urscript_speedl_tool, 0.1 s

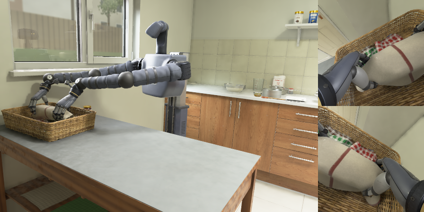R -732 375 1493, 17 98 -5, -52 5 -85, 78, tips 11 1 125, 19 96 124, 4 91 125, -12 87 121, -27 89 109. L -563 375 1389, -20 97 17, 51 -5 86, 60, tips 10 -9 124, 20 -87 125, 4 -81 125, -12 -78 122, -27 -80 109. Base. Camera 463, 1 21 98, 100 -4 0

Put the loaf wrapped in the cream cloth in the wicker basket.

speedl(in_tool([-0.004, -0.034, 0.027, 0.10, -0.04, 0.02]), a=5) # right
rq_move(89) # right
set_thumb([0.000, 0.000, 0.000]) # right
set_index([0.000, 0.000, 0.000]) # right
set_middle([0.000, 0.000, 0.000]) # right
set_ring([0.000, 0.000, 0.000]) # right
set_little([0.000, 0.000, 0.000]) # right
speedl(in_tool([-0.011, 0.021, 0.028, 0.00, 0.00, 0.00]), a=5) # left
rq_move(135) # left
set_thumb([0.000, 0.000, 0.000]) # left
set_index([0.000, 0.000, 0.000]) # left
set_middle([0.000, 0.000, 0.000]) # left
set_ring([0.000, 0.000, 0.000]) # left
set_little([0.000, 0.000, 0.000]) # left
set_base([0.000, 0.000, 0.00])
